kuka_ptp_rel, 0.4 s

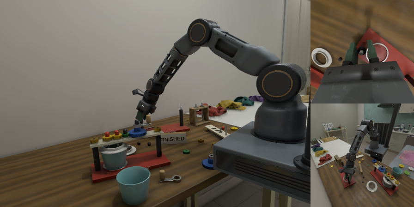R joints -2 49 85 26 18 -39, 678 50 99, 49 16 -86, 32 -95 1, 27. Torso joints 575. Base. Camera -107 691 365, 71 -68 -19, -70 -71 -6

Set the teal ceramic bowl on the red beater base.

PTP_REL {A1 -0.01, A2 -1.57, A3 0.32, A4 -1.57, A5 1.11, A6 1.66}
GRIP(27.5)
